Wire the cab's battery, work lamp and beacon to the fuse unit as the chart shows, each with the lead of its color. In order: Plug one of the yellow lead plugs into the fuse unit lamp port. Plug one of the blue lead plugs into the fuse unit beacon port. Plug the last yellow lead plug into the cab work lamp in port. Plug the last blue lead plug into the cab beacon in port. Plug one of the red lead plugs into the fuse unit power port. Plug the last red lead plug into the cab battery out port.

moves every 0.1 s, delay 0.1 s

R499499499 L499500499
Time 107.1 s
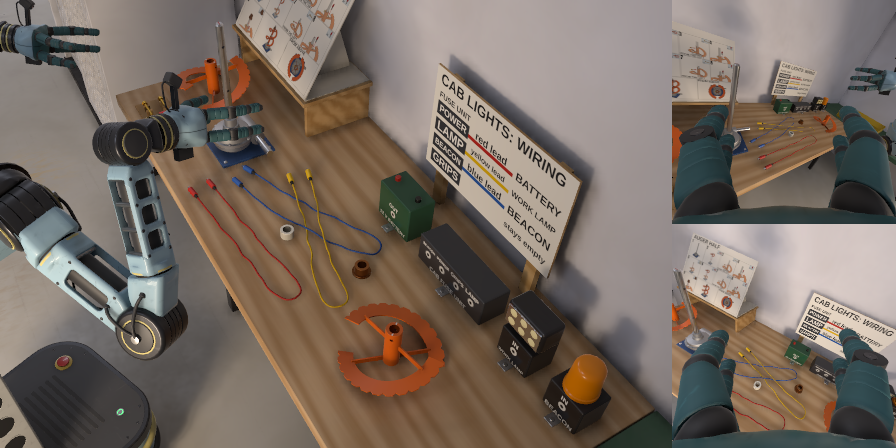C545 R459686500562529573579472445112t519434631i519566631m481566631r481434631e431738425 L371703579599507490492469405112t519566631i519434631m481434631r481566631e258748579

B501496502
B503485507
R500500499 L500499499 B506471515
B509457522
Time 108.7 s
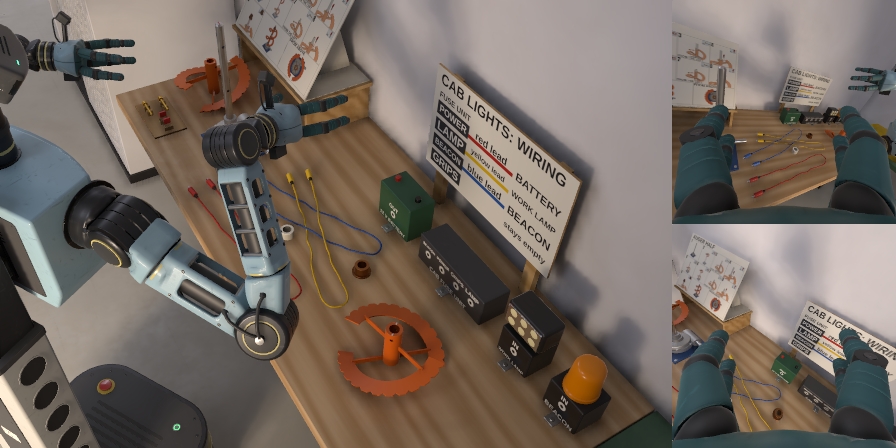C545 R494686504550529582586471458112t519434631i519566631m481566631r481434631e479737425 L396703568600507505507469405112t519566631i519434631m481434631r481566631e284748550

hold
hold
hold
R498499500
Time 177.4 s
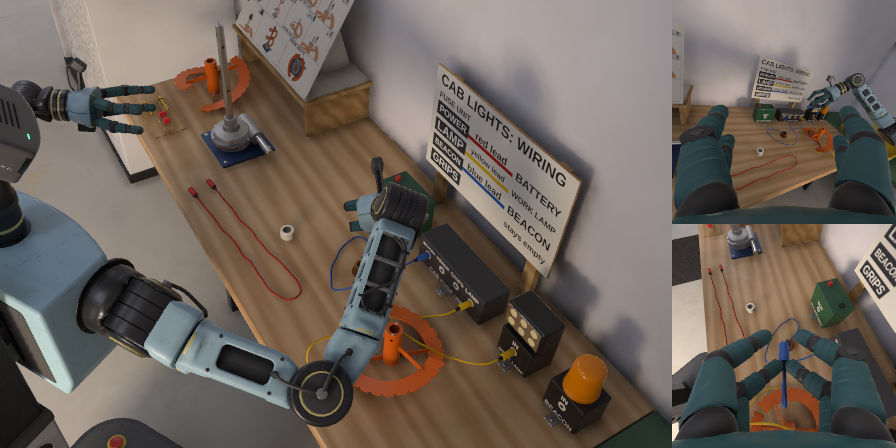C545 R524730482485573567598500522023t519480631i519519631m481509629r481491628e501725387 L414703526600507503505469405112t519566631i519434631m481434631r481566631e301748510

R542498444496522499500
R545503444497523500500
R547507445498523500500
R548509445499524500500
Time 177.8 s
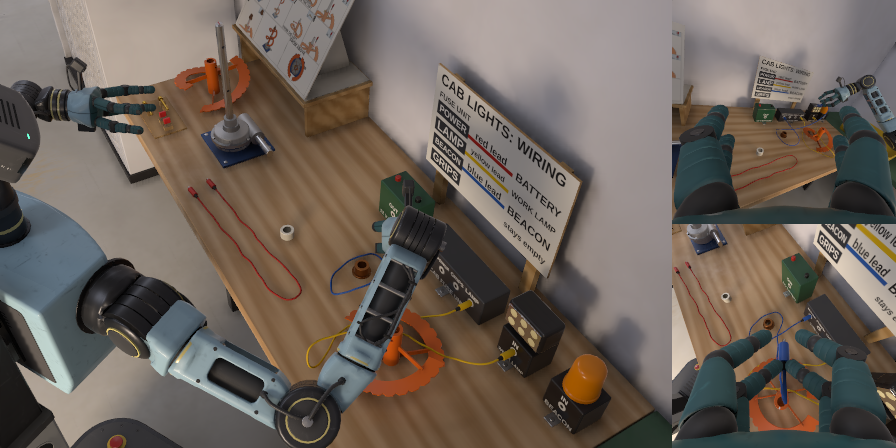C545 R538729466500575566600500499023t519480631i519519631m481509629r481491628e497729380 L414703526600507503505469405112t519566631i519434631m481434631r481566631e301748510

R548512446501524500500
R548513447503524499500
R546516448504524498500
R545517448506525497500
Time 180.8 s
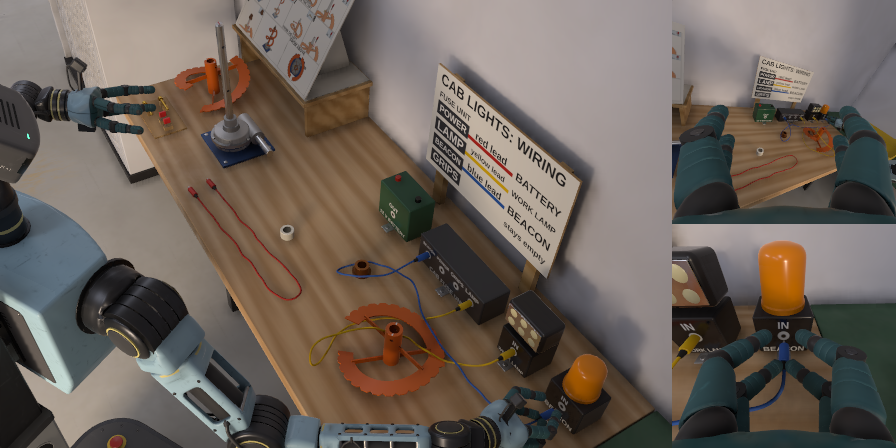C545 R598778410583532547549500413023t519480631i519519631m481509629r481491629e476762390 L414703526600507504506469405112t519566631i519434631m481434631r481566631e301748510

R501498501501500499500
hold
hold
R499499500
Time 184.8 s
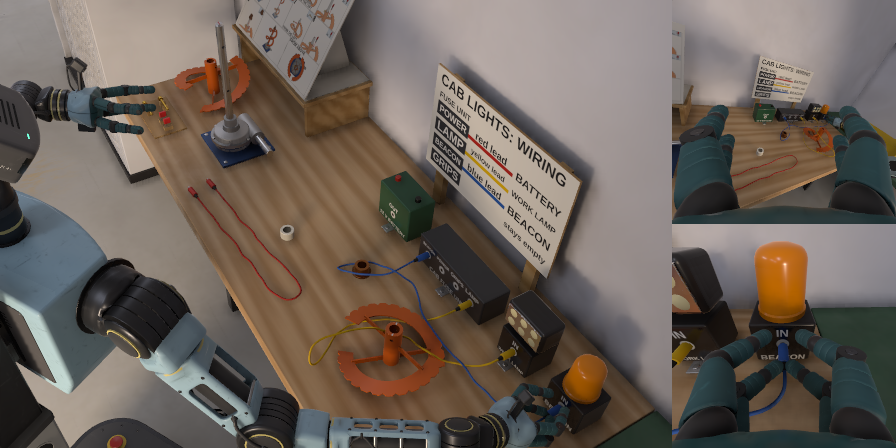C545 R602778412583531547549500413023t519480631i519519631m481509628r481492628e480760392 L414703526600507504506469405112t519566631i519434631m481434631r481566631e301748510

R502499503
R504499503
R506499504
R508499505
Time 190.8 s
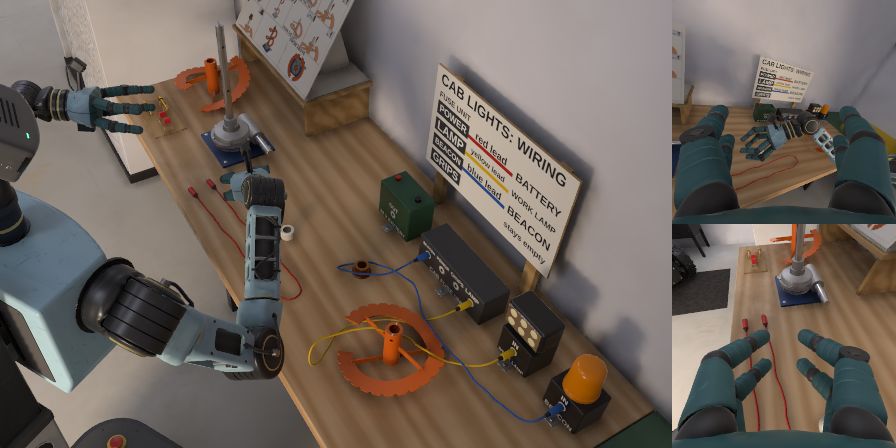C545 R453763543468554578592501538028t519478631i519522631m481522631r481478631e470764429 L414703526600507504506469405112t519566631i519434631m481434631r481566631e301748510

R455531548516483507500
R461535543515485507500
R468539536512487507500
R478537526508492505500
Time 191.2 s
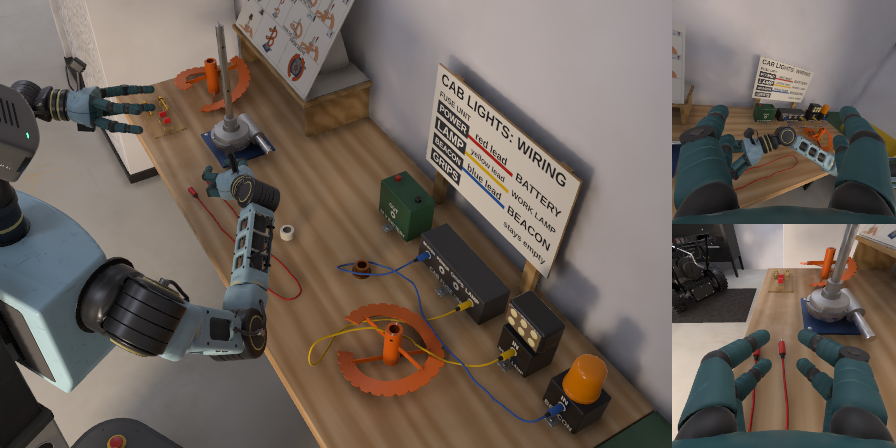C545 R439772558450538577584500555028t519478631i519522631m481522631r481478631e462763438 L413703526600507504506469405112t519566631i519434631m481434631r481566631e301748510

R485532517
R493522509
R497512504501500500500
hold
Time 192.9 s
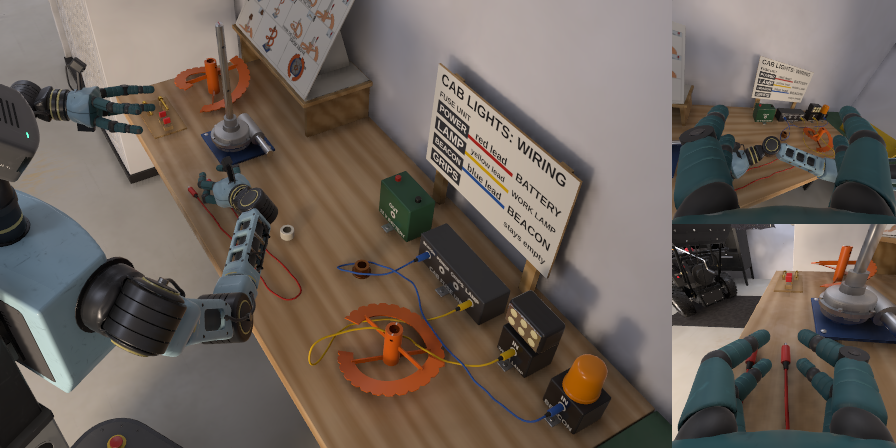C545 R434782564444532576581500559027t519478631i519522631m481522631r481478631e456761446 L413703526600507503506469405112t519566631i519434631m481434631r481566631e301748510

R496511506t500508498i500488496m500488496r500512496
R497507504t500497501i500505501m500505501r500495501
R498505502i500506502m500506502r500494502
hold
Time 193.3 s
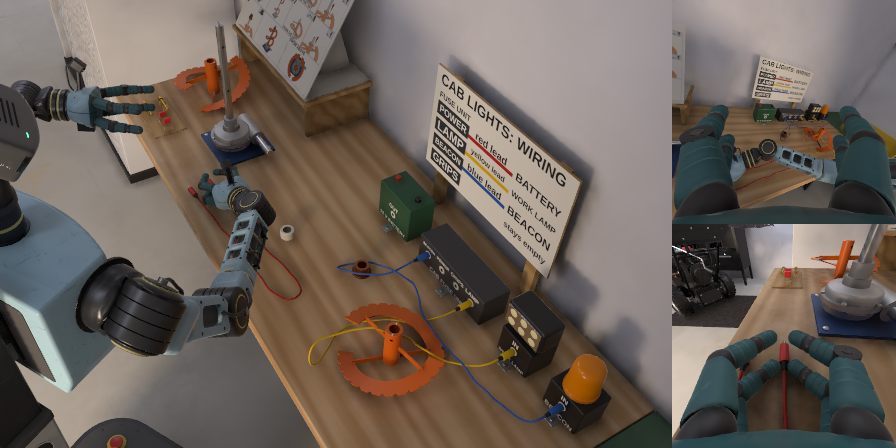C545 R433786566445532577581500558011t519486629i519512628m481512629r481488629e454759448 L413703526600507504506469405112t519566631i519434631m481434631r481566631e301748510

hold
hold
Rm500502500
hold
hold
R500499499
Rr500498500
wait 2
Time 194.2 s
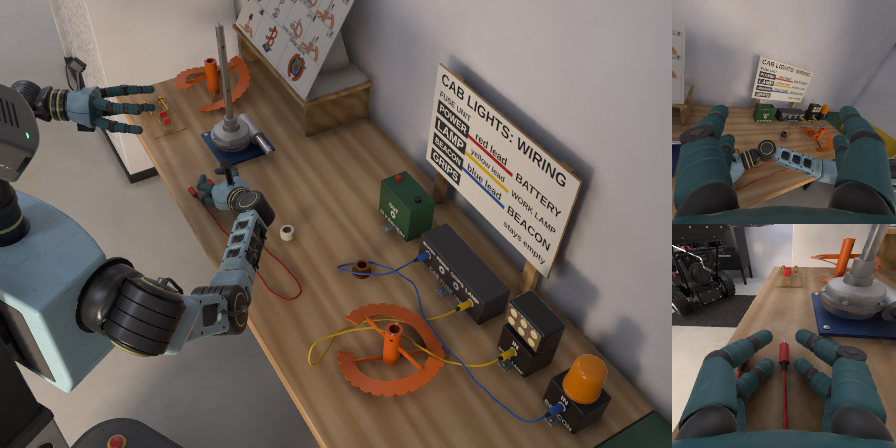C545 R433787567445533577581500558023t519481631i519520631m481520631r481480631e453759449 L413703526600507503506469405112t519566631i519434631m481434631r481566631e301748510

Rm500501501r500498501
hold
hold
hold
R500498499m500499499
Rr500501500
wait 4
Rm500487497r500514497
Rm500483494r500518493
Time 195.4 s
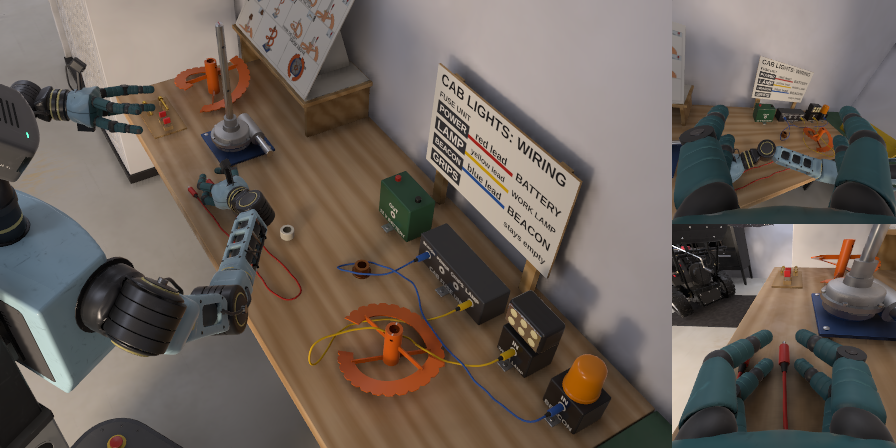C545 R433786567445533577581500558023t519481631i519520631m481519631r481480632e453759449 L413703526600507503506469405112t519566631i519434631m481434631r481566631e301748510

Rm500484494r500518493
Rm500485493r500517492
Rm500484492r500516491
Rm500484491r500516491
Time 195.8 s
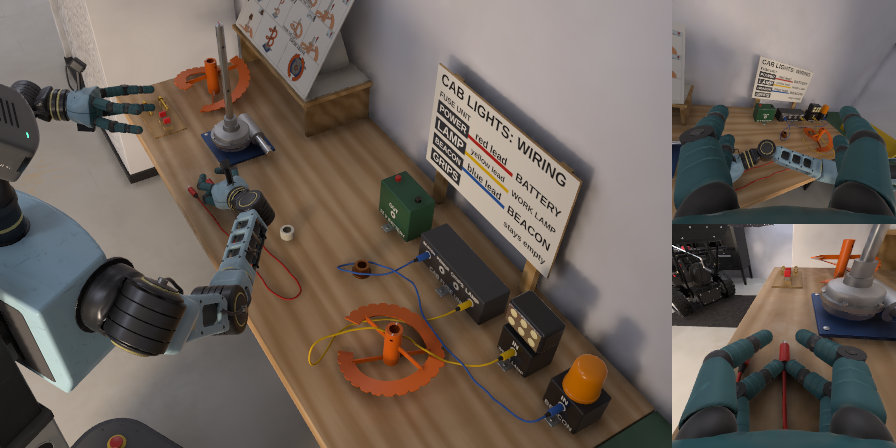C545 R433786567445532577581500558023t519481631i519520631m481509628r481492628e453759449 L413703526600507503506469405112t519566631i519434631m481434631r481566631e301748510

hold
hold
hold
R501489497
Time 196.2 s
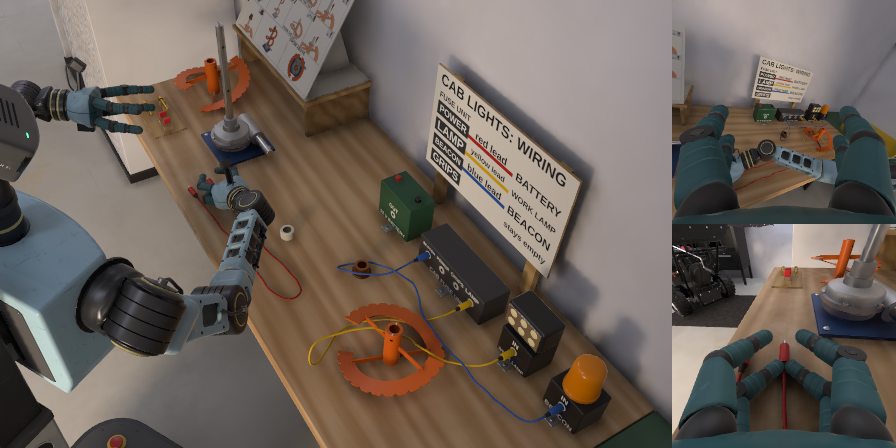C545 R433786567445532577581500558023t519481631i519520631m481509627r481492628e453759449 L413703526600507503506469405112t519566631i519434631m481434631r481566631e301748510

R503478496499501500500
R506462491497504498500
R511451485494508495500
R518447475490513493500
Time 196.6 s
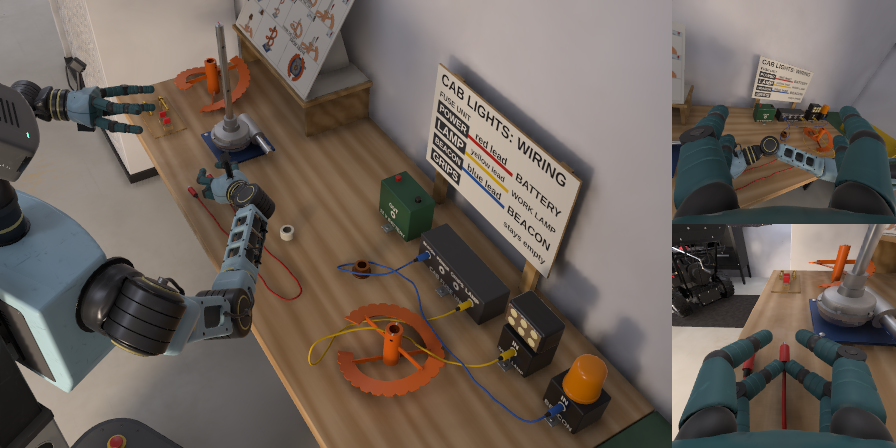C545 R434780566447535577582500557023t519481631i519520631m481508627r481492628e455760447 L413703526600507503505469405112t519566631i519434631m481434631r481566631e301748510

R525449466488516491500
R531455459486518491500
R535461456485520492500
R536467452485521493500
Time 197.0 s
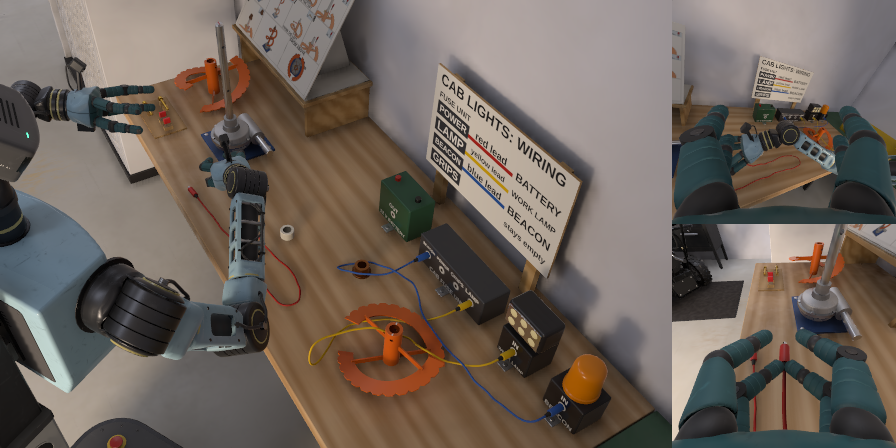C545 R442765556464549579590498543023t519481631i519520631m481508627r481492628e463762440 L413703526600507503505469405112t519566631i519434631m481434631r481566631e301748510

R535471448485522494500
R535474444486522495500
R536476441487523495500
R537479439488523496500
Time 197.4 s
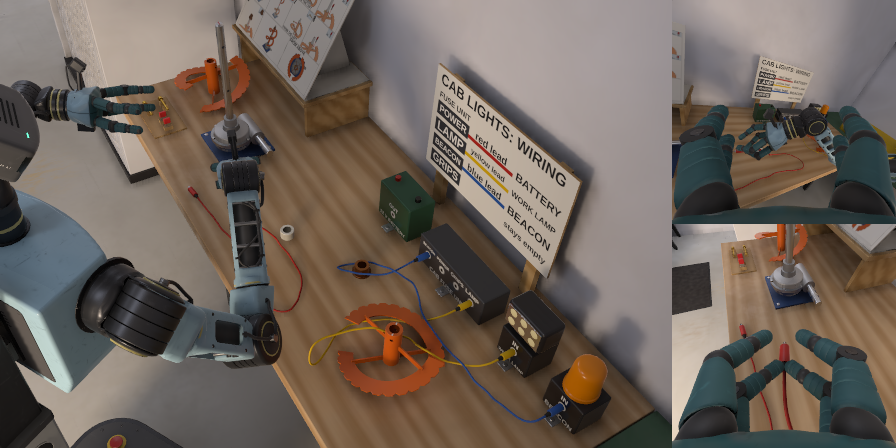C545 R453756540486563577598497521023t519481631i519520631m481508627r481492628e469762434 L413703526600507503505469405112t519566631i519434631m481434631r481566631e301748510

R539482438489523497500
R542486439491524498500
R545489442493524499500
R550493446495525498500
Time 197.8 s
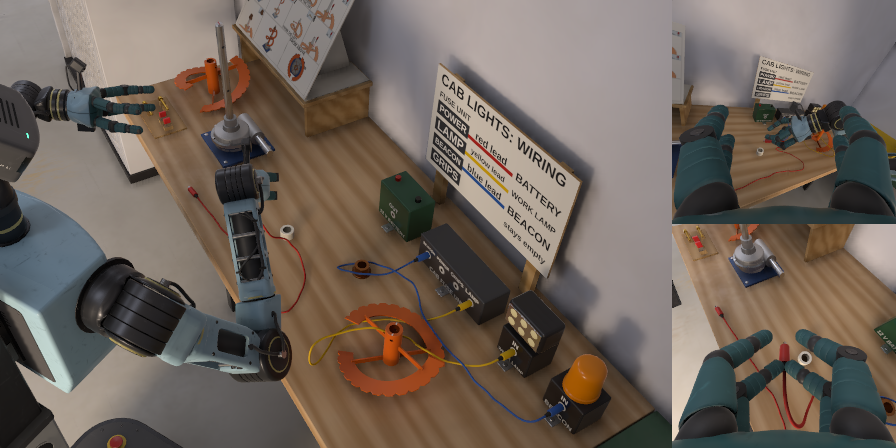C545 R466750521506570571600495496023t519481631i519520631m481508627r481492628e473762427 L414703526600507503505469405112t519566631i519434631m481434631r481566631e301748510

R555497449497525498500e513499467
R558501453499525497500e511499463
R560504455500524497500e508500459
R562506457502523496500e503501457
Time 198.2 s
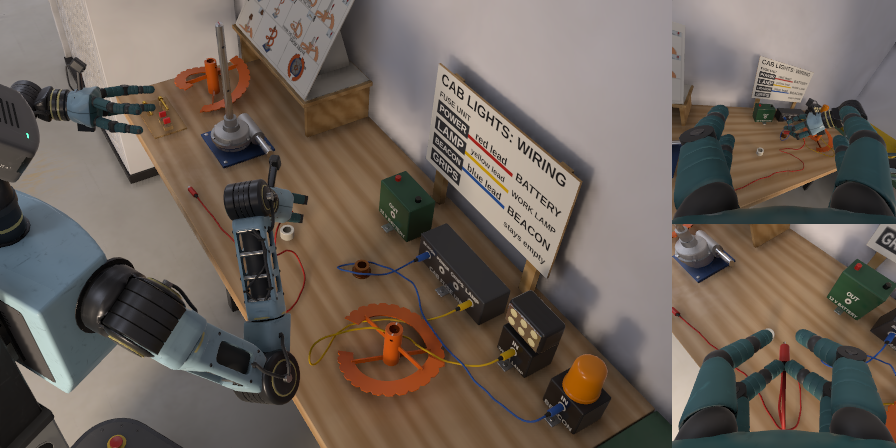C545 R484749506525571565595493471023t519481631i519520631m481508627r481492628e477763417 L414703526600507503505469405112t519566631i519434631m481434631r481566631e301748510

R562508458504522495500e499502455
R563510459506522493500e494503454
R563512461508522492500e489504456
R561514464509522490500e484505460
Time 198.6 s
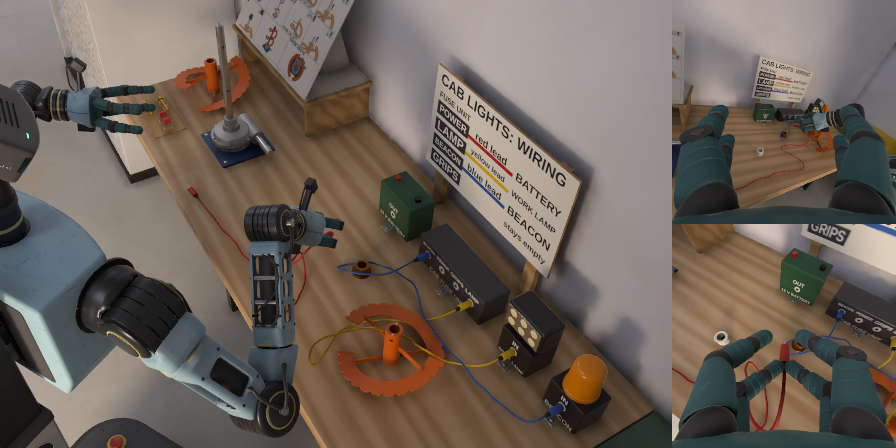C545 R504752494544566561585491449023t519481631i519520631m481508627r481492628e477763403 L414703526600507503505469405112t519566631i519434631m481434631r481566631e301748510

R560517469509522488500e480506466
R559524476510521487500e477507475
R559532485510520486500e476509485
R559540493510518485500e477512497
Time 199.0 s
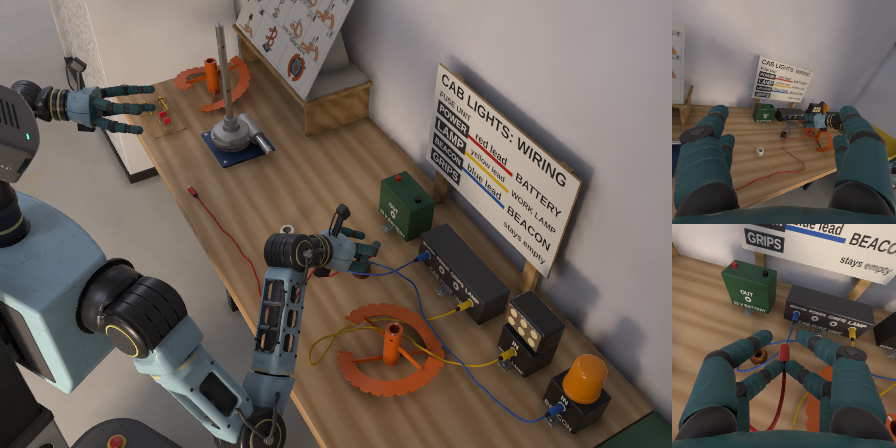C545 R523757485563554555570489430023t519481631i519520631m481508627r481492628e472765391 L414703526600507503505469405112t519566631i519434631m481434631r481566631e301748510

R557545500509517484500e479513510
R553545506507515485500
R548541511506512487500
R538533514504508491500
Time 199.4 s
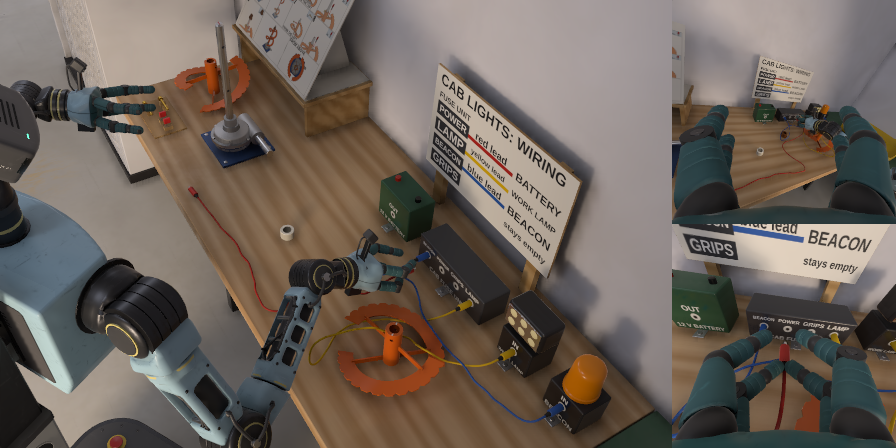C545 R542769485580538546554487417023t519481631i519520631m481508627r481492628e466768392 L414703526600507504506469405112t519566631i519434631m481434631r481566631e301748510

R529524514
R517515509
R509508505
hold
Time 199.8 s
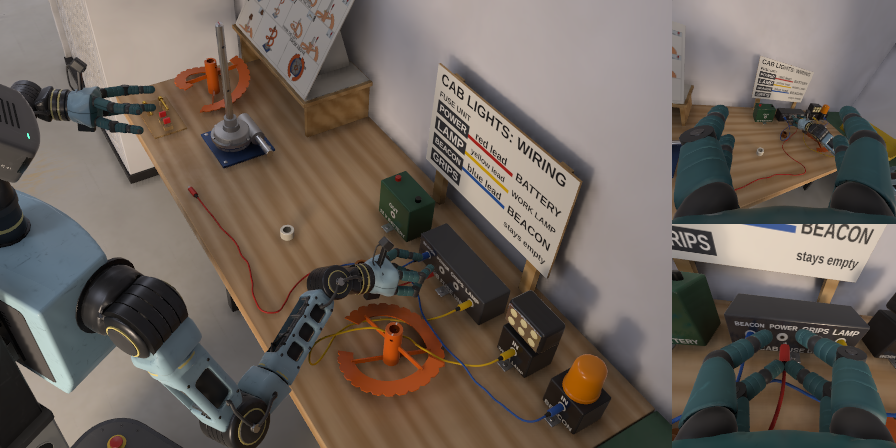C545 R551776490584532543549487414023t519481631i519520631m481508627r481492628e465770401 L414703526600507504506469405112t519566631i519434631m481434631r481566631e301748510

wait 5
R499500499
hold
hold
R500500500500499499500
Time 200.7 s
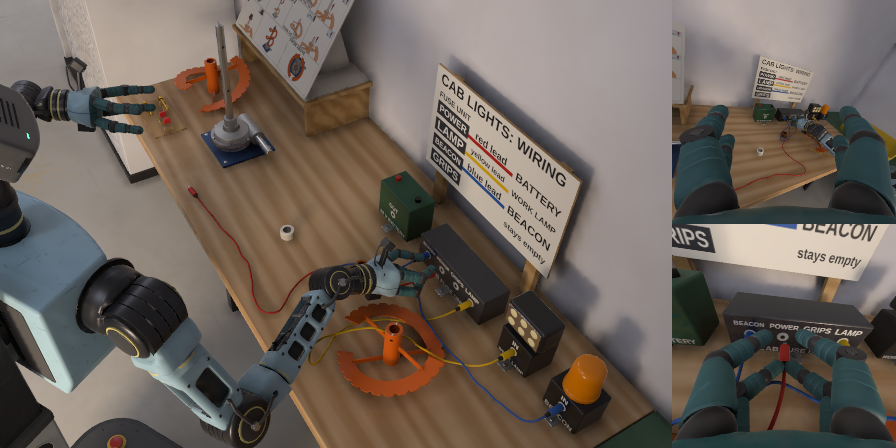C545 R551777490584532543549487414023t519481631i519520631m481508627r481492628e465770402 L414703526600507504506469405112t519566631i519434631m481434631r481566631e301748510

R501500501501499498500
R502500502501498497500
R502501502502498497500
R502501502502498497500
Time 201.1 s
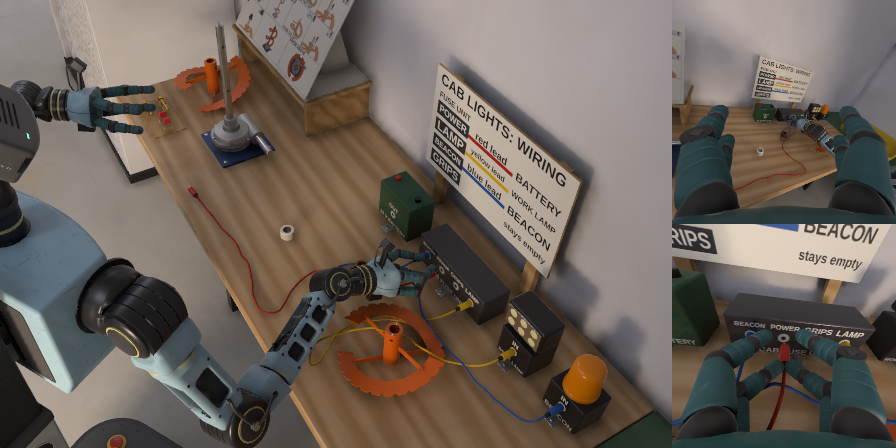C545 R552777491584530544550486414023t519481631i519520631m481508627r481492628e465770402 L414703526600507504506469405112t519566631i519434631m481434631r481566631e301748510

R501502501
R501501500
hold
hold
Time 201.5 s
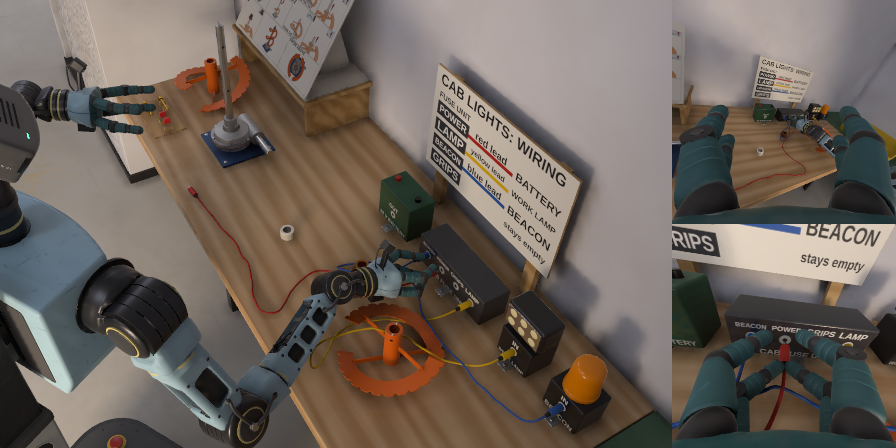C545 R552778491584527546551486415023t519481631i519520631m481508627r481492628e464771402 L414703526600507504506469405112t519566631i519434631m481434631r481566631e301748510

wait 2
R501499501
R503498502
R503499502
R503499502
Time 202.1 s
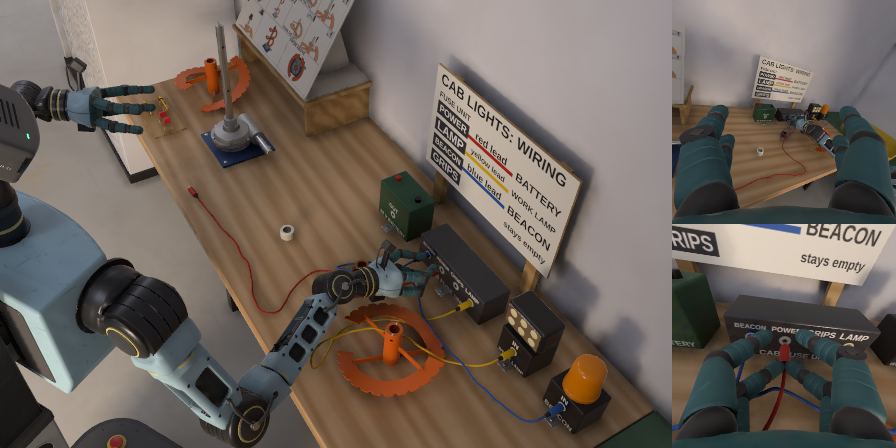C545 R553778492584527546551486415023t519481631i519520631m481508627r481492628e464771402 L414703526600507504506469405112t519566631i519434631m481434631r481566631e301748510

R502500501
R502501500
R501501500
R501501500
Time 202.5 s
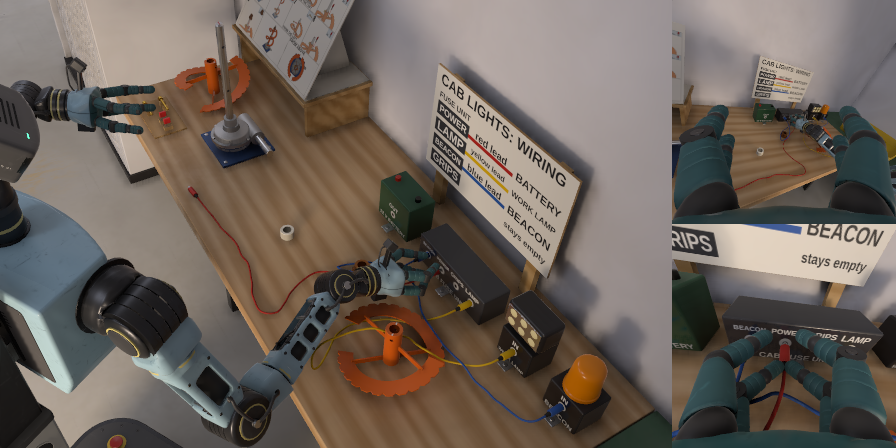C545 R554778492584527546551486415023t519481631i519520631m481508627r481493628e465770403 L414703526600507504506469405112t519566631i519434631m481434631r481566631e301748510

R501501500
R502501500
R503500501
hold
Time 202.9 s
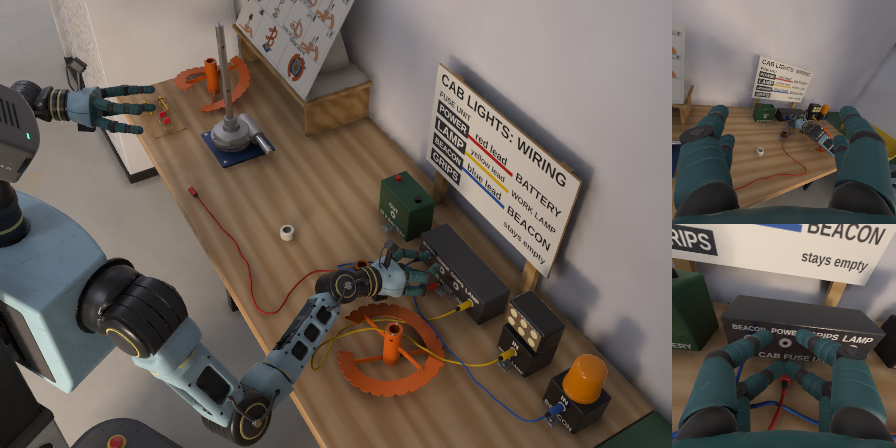C545 R554779492584527546551486415023t519481631i519520631m481506626r481495626e465770403 L414703526600507504506469405112t519566631i519434631m481434631r481566631e301748510

hold
hold
R500496499500501503500m500496498r500504498
R499493498500501506500m500515505r500484505
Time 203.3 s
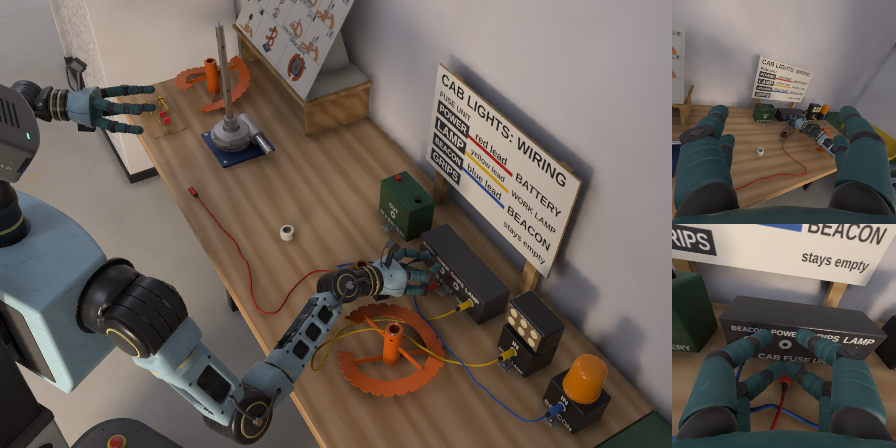C545 R555779493584527546551486415023t519481631i519520631m481506626r481495626e466770404 L414703526600507504506469405112t519566631i519434631m481434631r481566631e301748510

R495488495501502512500m500515505
R490486492503502515500
R485486489504502514500r500494501
R483489489504501510500
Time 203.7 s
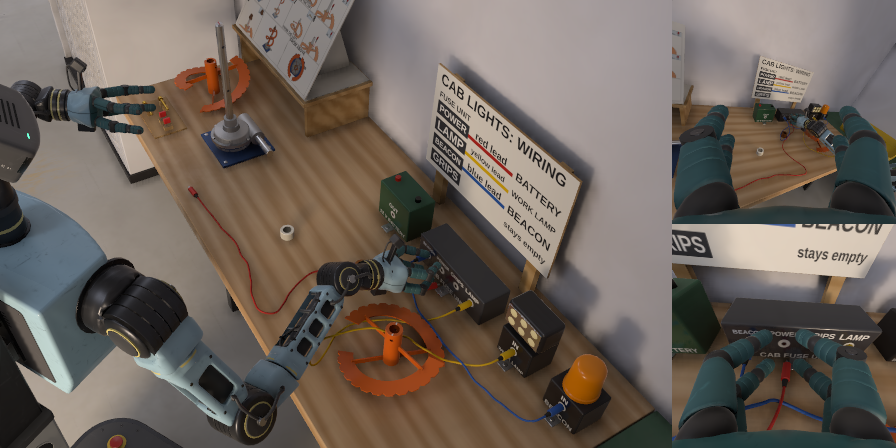C545 R553776491582537545550494414023t519481631i519520631m481519631r481481631e467769403 L414703526600507503506469405112t519566631i519434631m481434631r481566631e301748510

R487493491
R492496495m500500501
R497498498501501501500
R499499499m500499500
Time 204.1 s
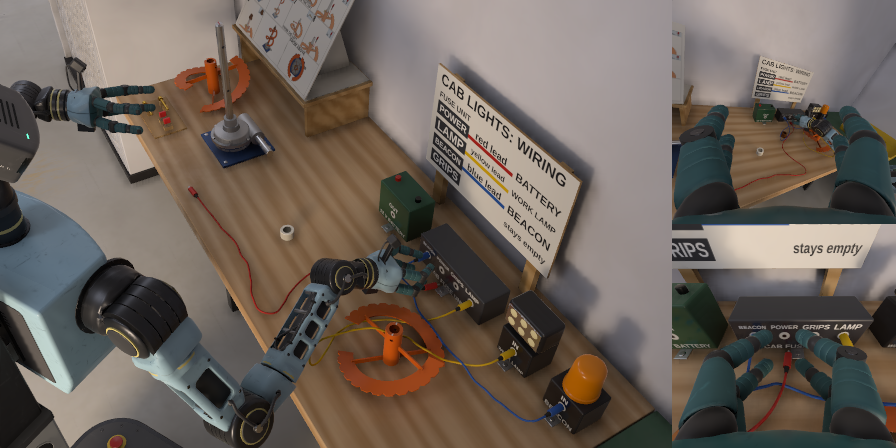C545 R549773489579541545550499413023t519481631i519520631m481520631r481480631e466770401 L414703526600507503506469405112t519566631i519434631m481434631r481566631e301748510

Rr500501500
hold
hold
R500492499500501501500
R500484500499503503500e509496507
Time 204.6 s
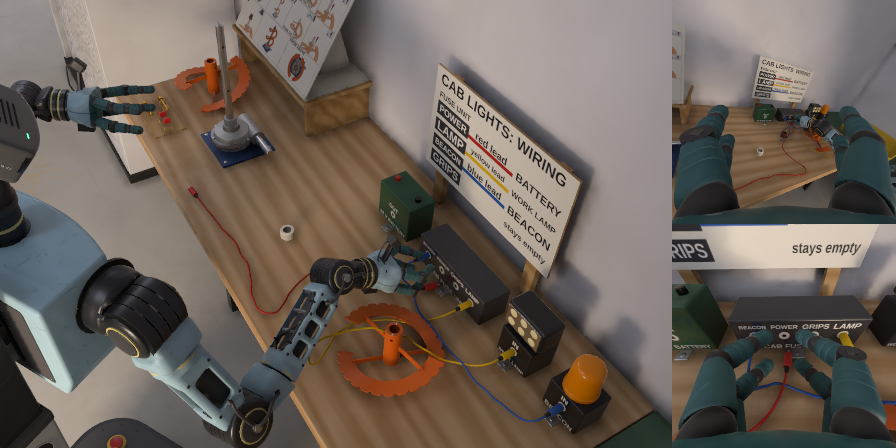C545 R549773489579541545549500413023t519481631i519520631m481519631r481480631e466770401 L414703526600507504506469405112t519566631i519434631m481434631r481566631e301748510

R501479500498507505500
R502481501497511506500
R502495501498515503500
R502511501500517499500
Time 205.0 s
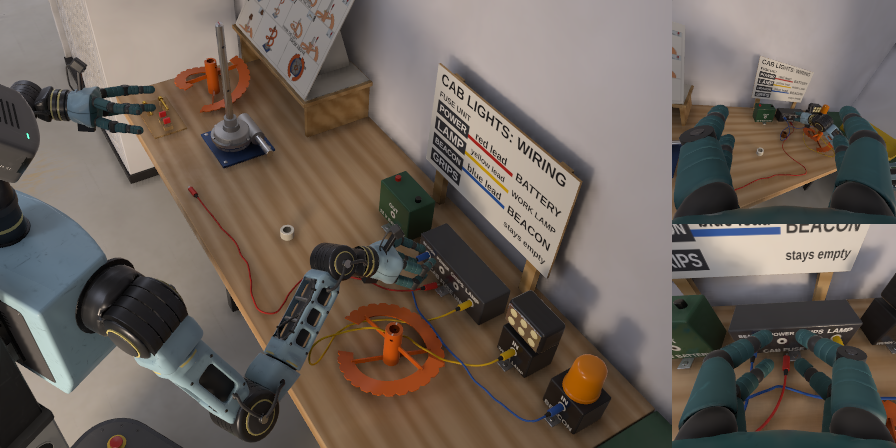C545 R550768489581546538543500409023t519481631i519520631m481519631r481481631e468769405 L414703526600507504506469405112t519566631i519434631m481434631r481566631e301748510

R501526501502515495500
R501535500502513492500e483507511
R500535501502509492500
R499530500
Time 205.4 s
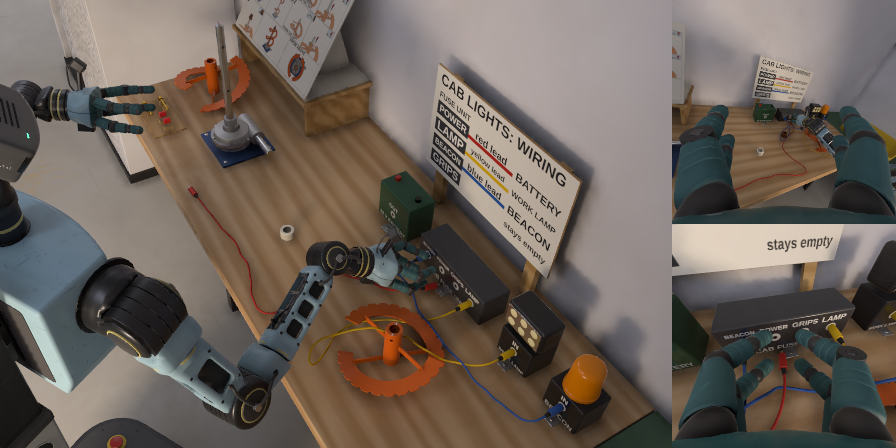C545 R551776489588541525527500404023t519481631i519520631m481519631r481481631e465770411 L414703526600507504506469405112t519566631i519434631m481434631r481566631e301748510

R499520500
R499511500501501498500
hold
hold
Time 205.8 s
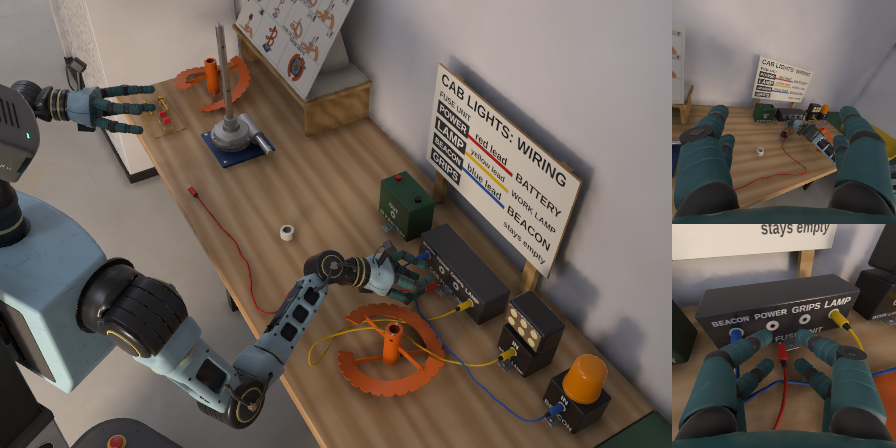C545 R551782489590537522524500403023t519481631i519520631m481519631r481481631e462772412 L414703526600507504506469405112t519566631i519434631m481434631r481566631e301748510

R499499499500500500500
hold
hold
R503505499
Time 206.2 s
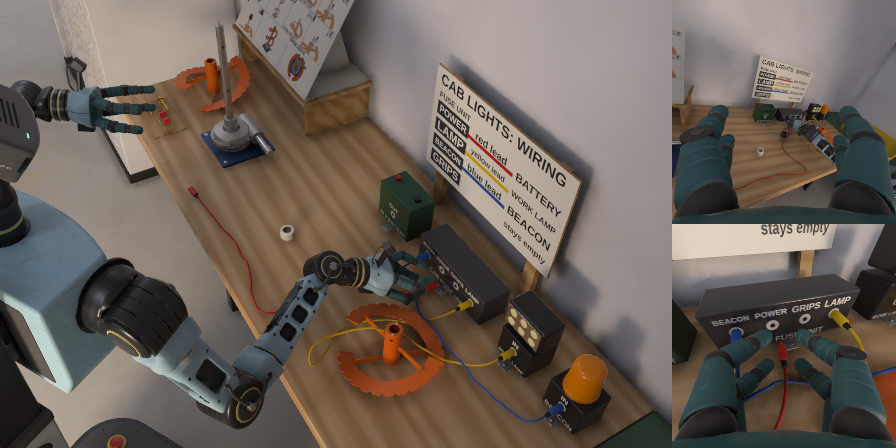C545 R551782489590537522524500403023t519481631i519520631m481519631r481481631e461772412 L414703526600507504506469405112t519566631i519434631m481434631r481566631e301748510

R507510500500501500500
R509512501
R508511501
R505508500
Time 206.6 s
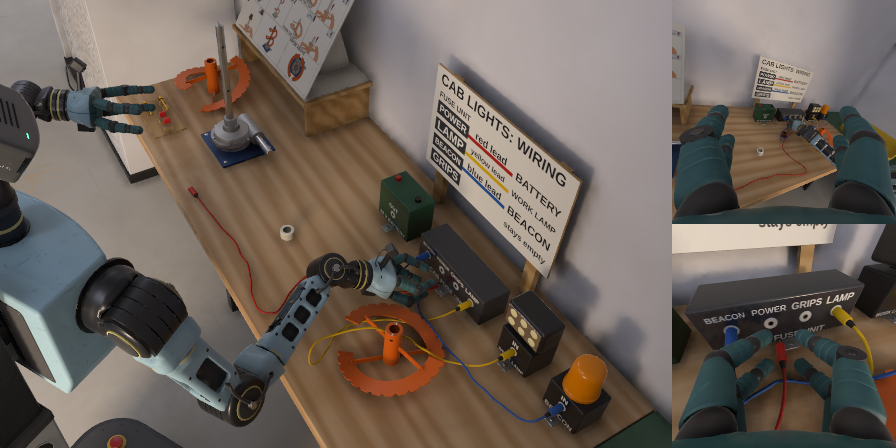C545 R553785490590537522523500403023t519481631i519520631m481519631r481481631e462771413 L414703526600507504506469405112t519566631i519434631m481434631r481566631e301748510

R503505500r500499500
hold
hold
hold
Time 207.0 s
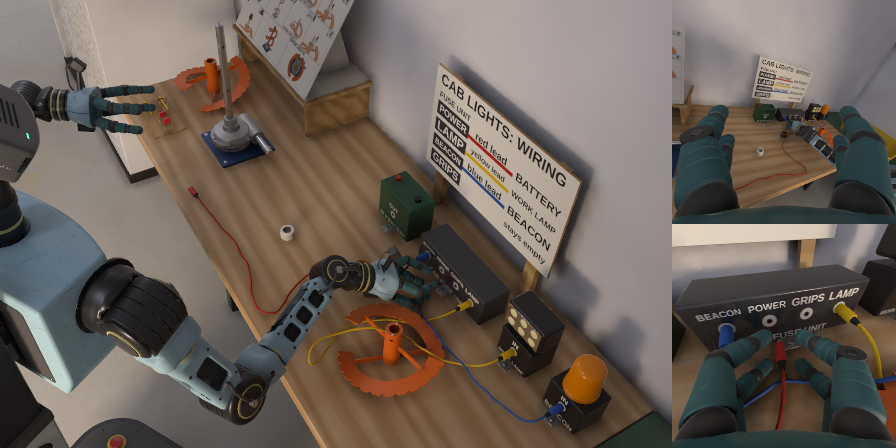C545 R554787490590537522523500403023t519481631i519520631m481519631r481480631e462771414 L414703526600507504506469405112t519566631i519434631m481434631r481566631e301748510

hold
Rm500492500r500508500
Rm500483494r500517494
Rm500482493r500517494
Rm500484492r500517493
Rm500484491r500516492
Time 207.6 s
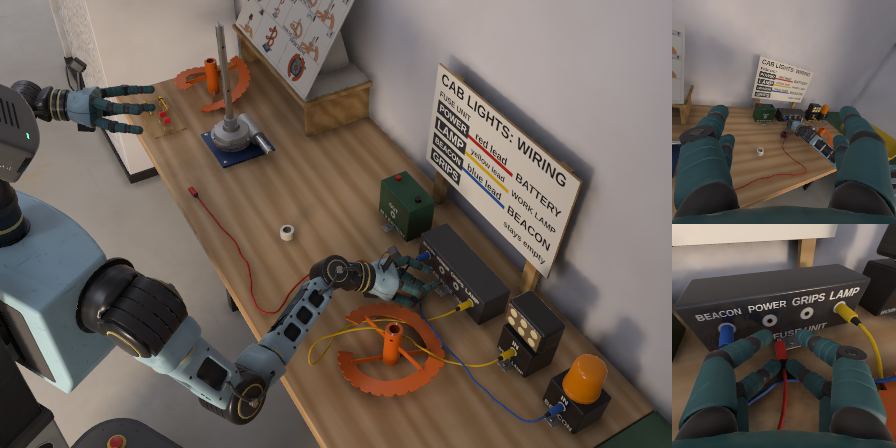C545 R554787490590537522523500403023t519481631i519520631m481509628r481490628e462771414 L414703526600507504506469405112t519566631i519434631m481434631r481566631e301748510

Rm500484491r500516491
hold
Rr500515492
hold
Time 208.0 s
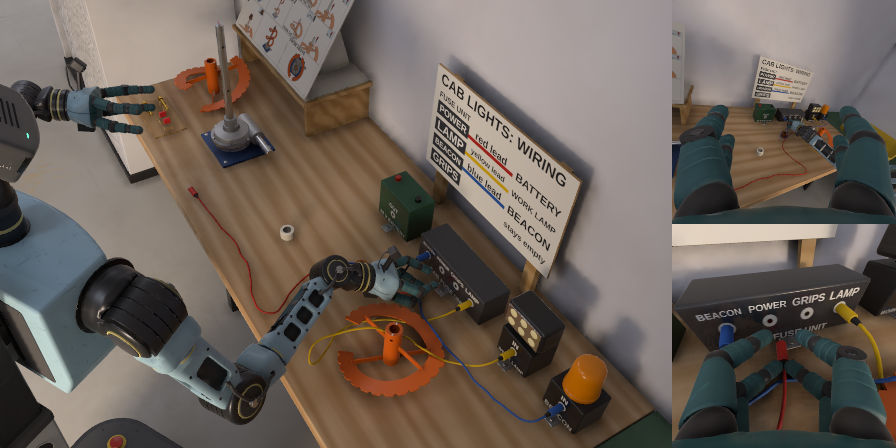C545 R554787490590537522523500403023t519481631i519520631m481508628r481491628e462771414 L414703526600507504506469405112t519566631i519434631m481434631r481566631e301748510

hold
R499495499
R498489498
R496482498499499500500
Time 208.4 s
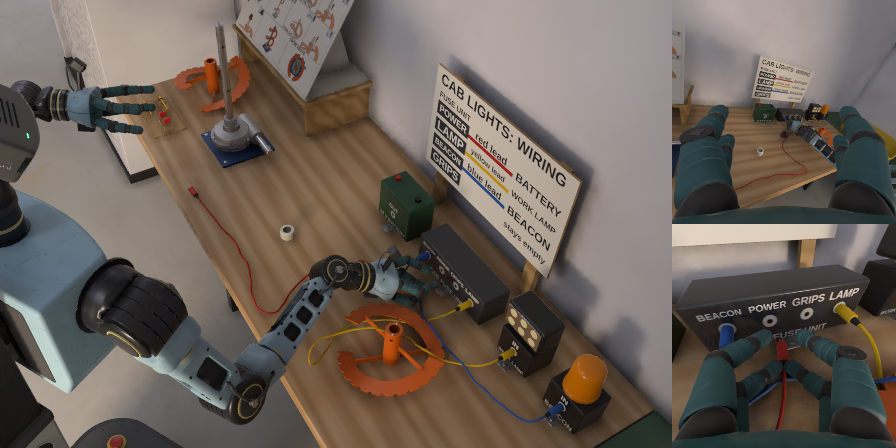C545 R554786490590537522523500403023t519481631i519520631m481508628r481491628e462771414 L414703526600507503506469405112t519566631i519434631m481434631r481566631e301748510

R494477498498496500500e505499492
R494476498495491499500e509498484
R493479499493485498500e512496476
R494485500492482497500e513495473
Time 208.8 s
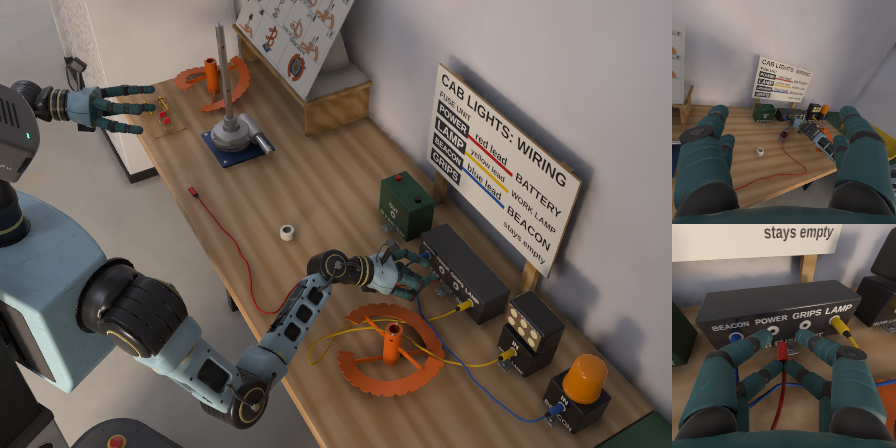C545 R552780489589538525528497404023t519481631i519520631m481508628r481491628e463771412 L414703526600507503505469405112t519566631i519434631m481434631r481566631e301748510

R496490501493482496500e514493473
R498495501494485497500
R500498501495488497500
hold
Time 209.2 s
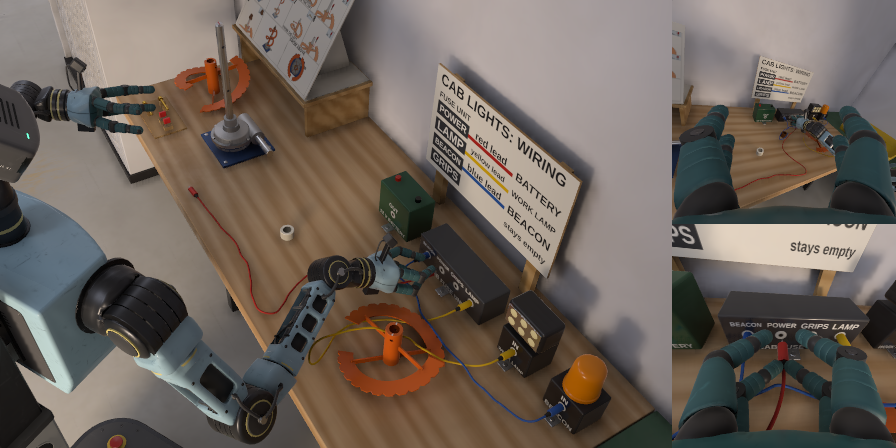C545 R551777490585537538545488411023t519481631i519520631m481508628r481491628e467769404 L414703526600507503505469405112t519566631i519434631m481434631r481566631e301748510

hold
hold
R499499499500499500500
hold
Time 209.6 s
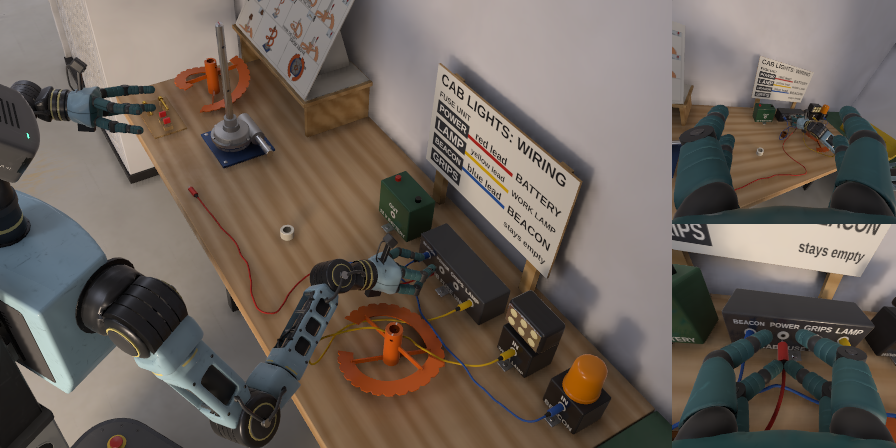C545 R551777490583537541549486414023t519481631i519520631m481508628r481491628e469768401 L414703526600507503506469405112t519566631i519434631m481434631r481566631e301748510

hold
R500500499
hold
R501500500
R502499500501501499500
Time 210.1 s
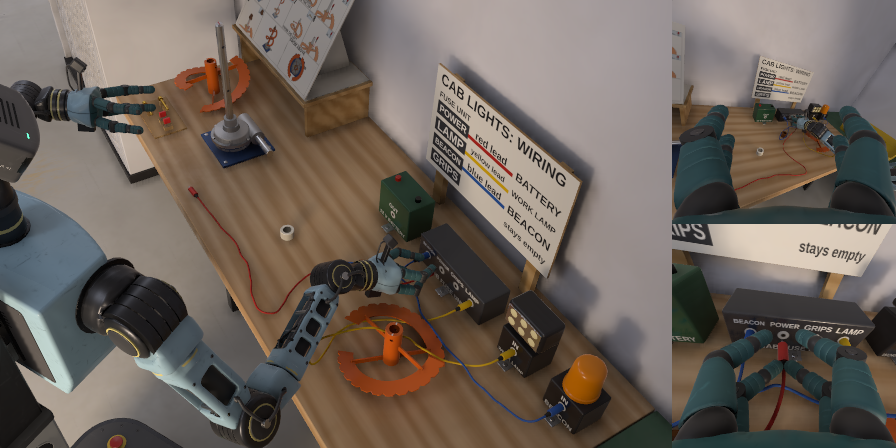C545 R551777490583537542549486414023t519481631i519520631m481508628r481491628e469768401 L414703526600507503506469405112t519566631i519434631m481434631r481566631e301748510

R502500501501502499500
R502501501501502498500
R502502501
R502502501501502499500
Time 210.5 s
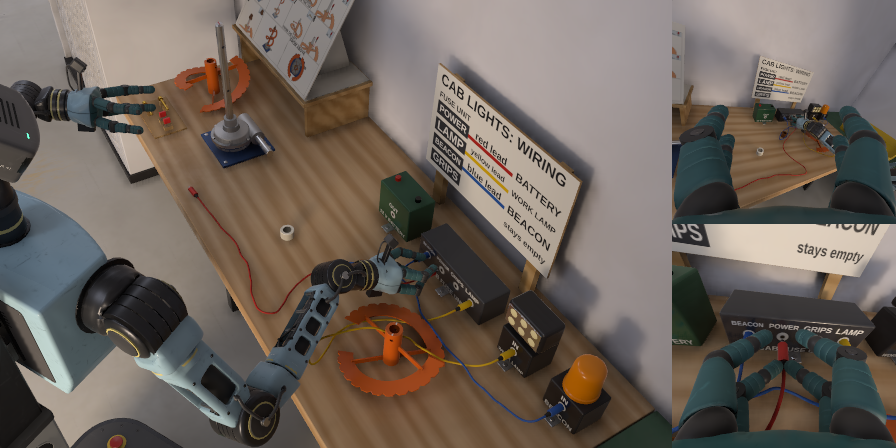C545 R552777491584536541548486413023t519481631i519520631m481508628r481491628e469768402 L414703526600507504506469405112t519566631i519434631m481434631r481566631e301748510

R502501500
hold
hold
hold
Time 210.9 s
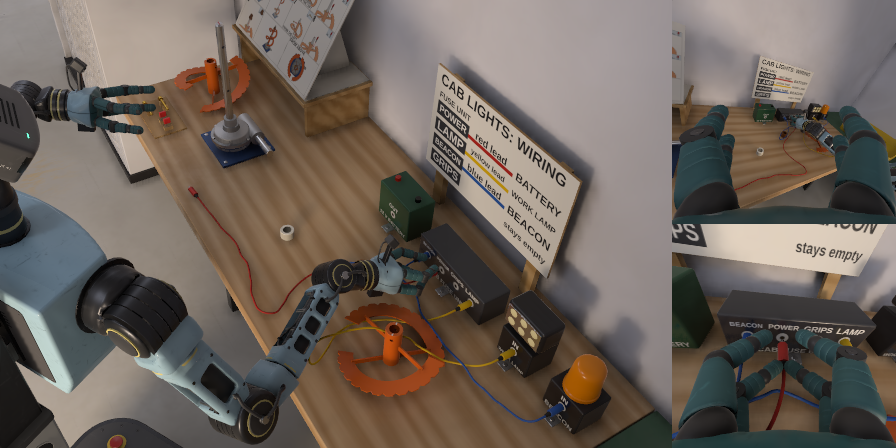C545 R553778491585535540546487412023t519481631i519520631m481508628r481491628e468769403 L414703526600507504506469405112t519566631i519434631m481434631r481566631e301748510

R501499500
R501498501
R502499501
hold
R502501500
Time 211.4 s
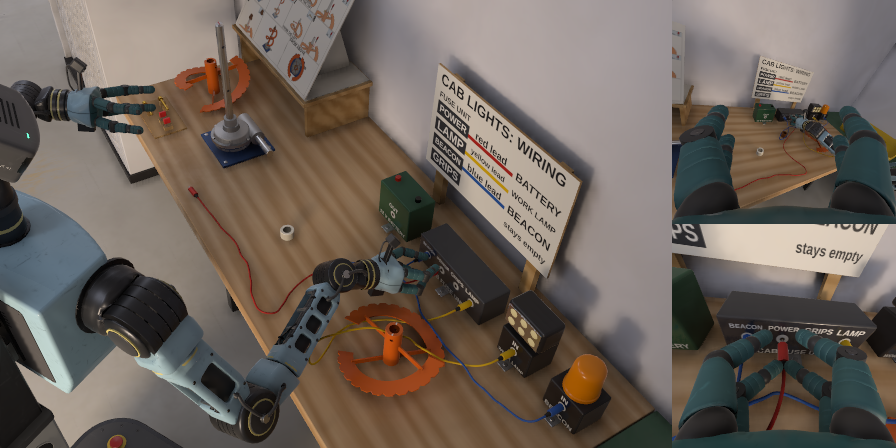C545 R553778491585535539546487412023t519481631i519520631m481508628r481491628e469769404 L414703526600507504506469405112t519566631i519434631m481434631r481566631e301748510

hold
R502501500
R502501500
R502501500
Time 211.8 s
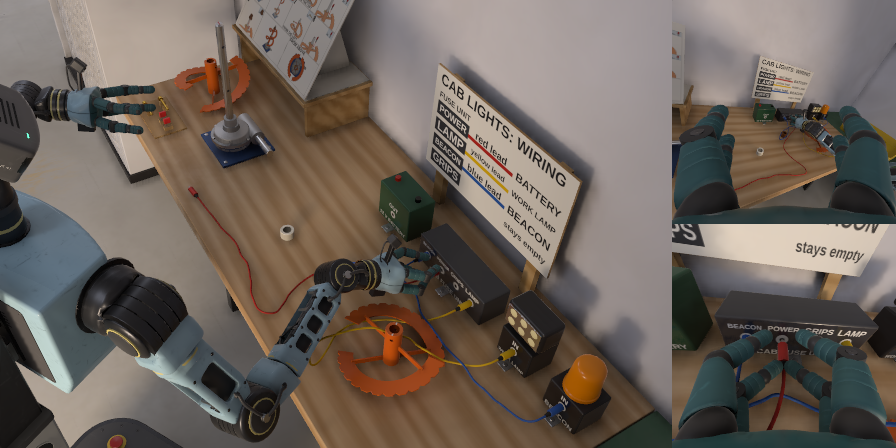C545 R554778492585535539546487412023t519481631i519520631m481508628r481491628e469769404 L414703526600507504506469405112t519566631i519434631m481434631r481566631e301748510

R502501500
R502500501
R504499502
R505499503
